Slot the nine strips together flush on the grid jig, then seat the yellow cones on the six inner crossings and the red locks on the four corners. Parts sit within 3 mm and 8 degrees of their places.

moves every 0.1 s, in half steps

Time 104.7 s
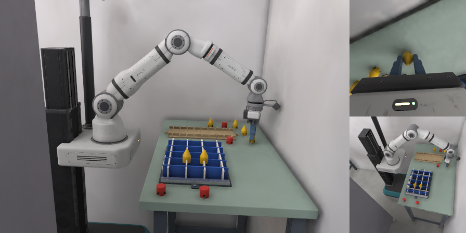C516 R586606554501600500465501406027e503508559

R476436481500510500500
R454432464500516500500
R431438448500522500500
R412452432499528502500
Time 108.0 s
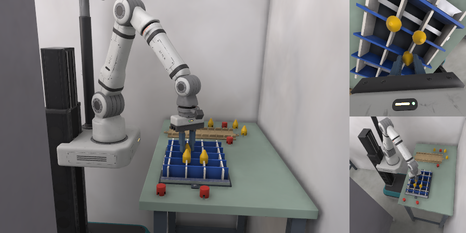C516 R512600496502600498411501454027e456482541

hold
hold
hold
hold
R500490500
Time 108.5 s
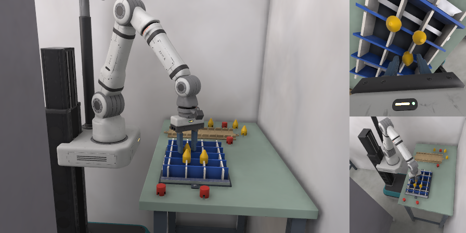C516 R512601496502600498411501454044e457482541

R500472500
R504448505500498500500
R511426513500496500500
R527428530499492502500
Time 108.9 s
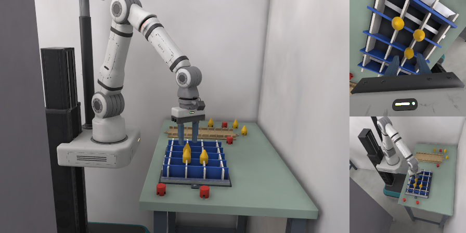C516 R513593497502600498412501453044e452480545

R544450551501490503500
R563476574502486501500
R576490591500484500500
R584498602500484500500
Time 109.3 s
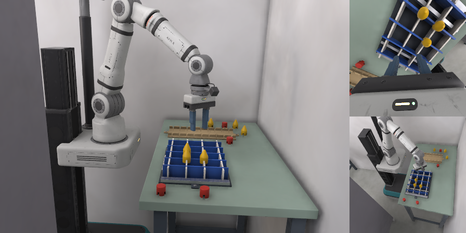C516 R525584511502600498417500444044e454479551

R587500604502482501500
R587502604502482501500
R586500606503482499500
R588500607503482499500
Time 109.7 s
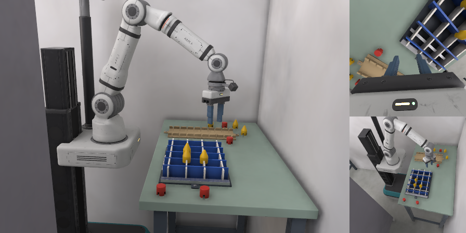C516 R543584533501600499425500434044e463482555

R589500605502482501500
R589502605502484501500
R589502605503484499500
R587500604503482499500
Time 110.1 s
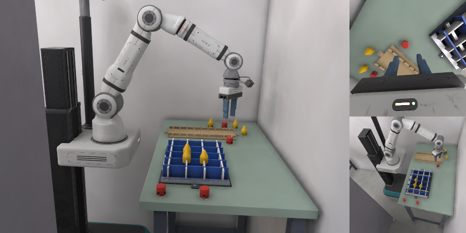C516 R561584556500600499433500426044e477487561

R587500604501482498500
R583504600501484498500
R573512589503486499500
R556532567503490499500
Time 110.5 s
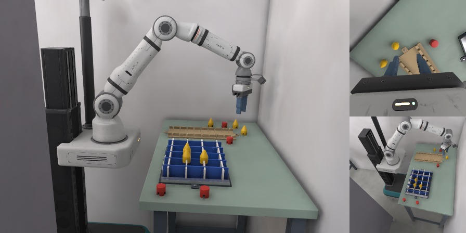C516 R578584576500600500443500418044e490496569

R536558545
R521568524501498498500
R508556510
R501534503
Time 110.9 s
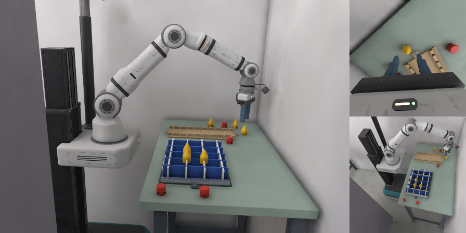C516 R583596583500600500445501417044e498503572

hold
hold
hold
hold
R504514500
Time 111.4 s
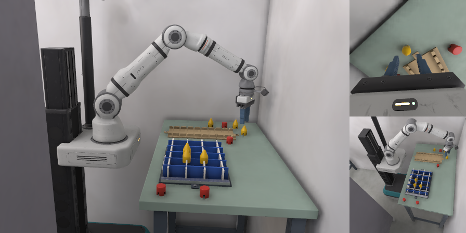C516 R583598583501600501445501417044e498504573

R508528502499498502500
R505540503
R501542503500500500500
R500538500
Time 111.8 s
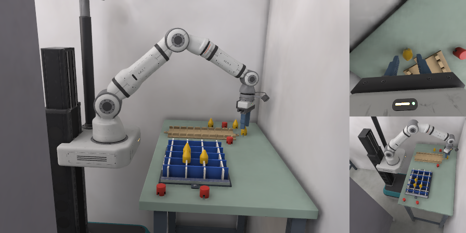C516 R584605583500600500445500416044e501507573

R500530500
R500518500
hold
hold
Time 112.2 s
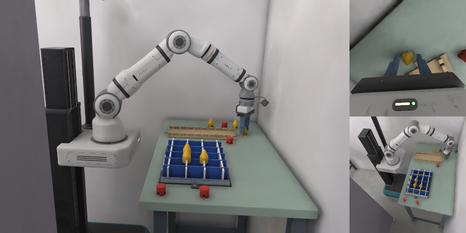C516 R584610583500600500445500416044e503509573

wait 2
R500498500500500500460
R500500500500500500460
R500500500500500500460
R498500499500500500461
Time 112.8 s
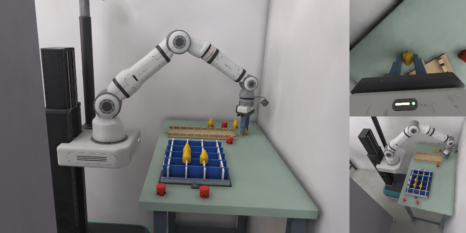C516 R584610583500600500445500416027e503509573

hold
hold
R500490500
R500472500
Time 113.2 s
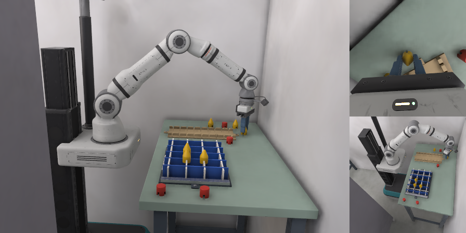C516 R584608583500600500445500416027e503508573

R491450488500498500500
R476432465500494500500
R460428437500490500500
R442438413500486500500
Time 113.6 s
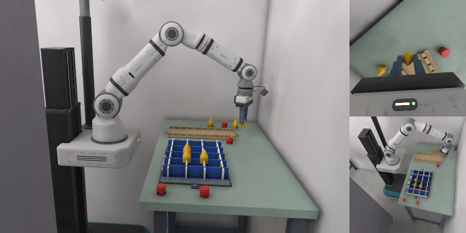C516 R578595574501600501449501414027e495501570

R431456397500482500500
R426470389499482502500
R425480387499482502500
R424490384499482502500
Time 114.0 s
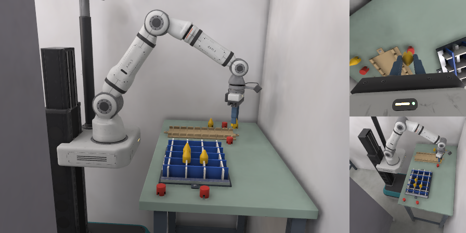C516 R565590554501600501460501408027e482491560

R423496383499482502500
R423498386499482502500
R423500386499482502500
R423500386498482499500
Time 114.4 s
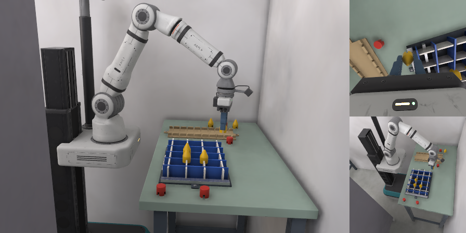C516 R547589527500600501474501404027e472486552

R424500384498482499500
R424500384499482502500
R428508390499486502500
R437518403499490502500
